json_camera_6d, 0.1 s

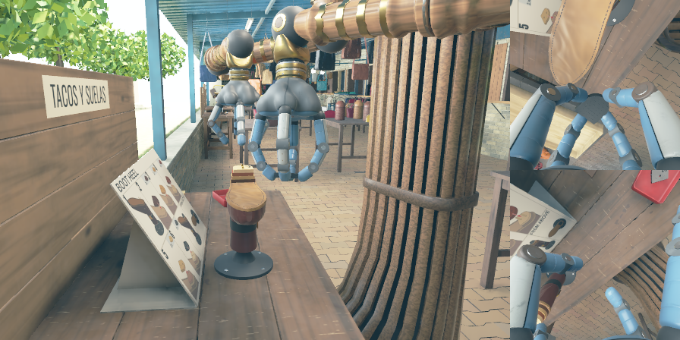R -49 -87 1100, -2 98 19, 100 0 9, 59, tips 0 -39 171, 145 0 158, 0 40 170, -145 0 158. L 63 5 705, -4 100 -1, 23 2 97, 44, tips 0 31 177, 30 0 178, 0 -33 178, -29 0 178. Camera 433, 0 -98 -22
{"right": {"position": [-0.049, -0.087, 1.100], "rotation": [-0.092, -0.192, 0.977, 0.996, -0.002, 0.093], "gripper": 0.059, "thumb": [0.000, -0.039, 0.171], "index": [0.145, 0.000, 0.158], "middle": [0.000, 0.040, 0.170], "ring": [-0.145, 0.000, 0.158]}, "left": {"position": [0.063, 0.005, 0.705], "rotation": [-0.973, -0.032, 0.227, 0.226, 0.022, 0.974], "gripper": 0.044, "thumb": [0.000, 0.031, 0.177], "index": [0.030, 0.000, 0.178], "middle": [0.000, -0.033, 0.178], "ring": [-0.029, 0.000, 0.178]}}

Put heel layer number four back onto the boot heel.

{"right": {"position": [-0.054, -0.090, 1.148], "rotation": [-0.092, -0.190, 0.977, 0.995, 0.028, 0.099], "gripper": 0.059, "thumb": [0.000, -0.039, 0.170], "index": [0.147, 0.000, 0.158], "middle": [0.000, 0.040, 0.171], "ring": [-0.146, 0.000, 0.158]}, "left": {"position": [0.039, -0.011, 0.749], "rotation": [-0.987, -0.029, 0.157, 0.159, -0.051, 0.986], "gripper": 0.029, "thumb": [-0.001, 0.018, 0.171], "index": [0.019, -0.002, 0.173], "middle": [0.000, -0.008, 0.166], "ring": [-0.016, -0.002, 0.172]}}
